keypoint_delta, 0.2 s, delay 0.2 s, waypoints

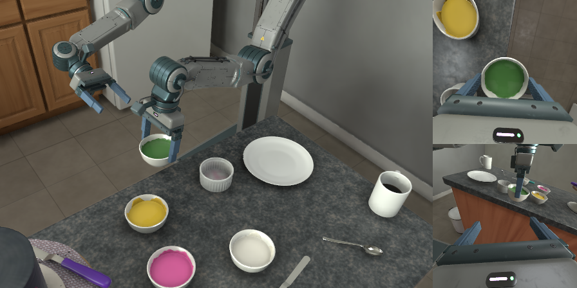R -252 722 964, 74 37 -56, -47 -29 -83, 110. L -103 728 795, -13 98 -12, -70 0 72, 101. Camera 815, 4 67 75, 100 -7 0

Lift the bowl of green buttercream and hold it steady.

R559536471513429439451467477 L486503521504501493493501507
